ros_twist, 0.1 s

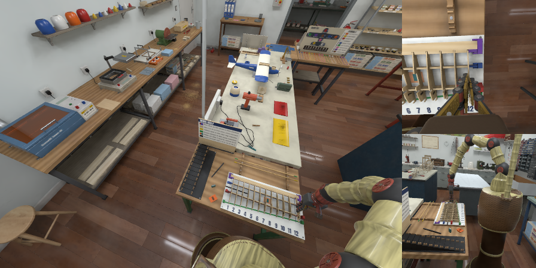R 538 -165 70, -6 -2 -100, 27 -96 0, 2. Base. Camera 41 233 1041, 51 36 -78, 58 -82 0

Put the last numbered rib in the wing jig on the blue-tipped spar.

twist: {linear: {x: 0.000, y: 0.000, z: -0.020}, angular: {x: 0.00, y: 0.00, z: 0.00}}
gripper: {position: 0.000}
cmd_vel: {linear: {x: 0.000, y: 0.000}, angular: {z: 0.00}}
